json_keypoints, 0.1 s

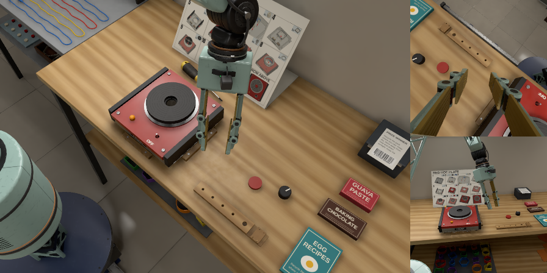R -24 -674 130, -40 13 -91, 28 96 1, 52. Base. Camera -534 -585 947, 54 -6 -84, -12 -99 0
{"arm": {"points": [24.0, -689.0, 238.7, -34.5, -708.0, 129.5, -14.3, -639.1, 130.3]}, "base": [0.0, 0.0, 0.000]}

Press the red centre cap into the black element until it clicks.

{"arm": {"points": [-25.7, -728.5, 245.0, -67.7, -749.4, 128.9, -39.3, -683.5, 128.9]}, "base": [-0.1, 0.0, 0.000]}
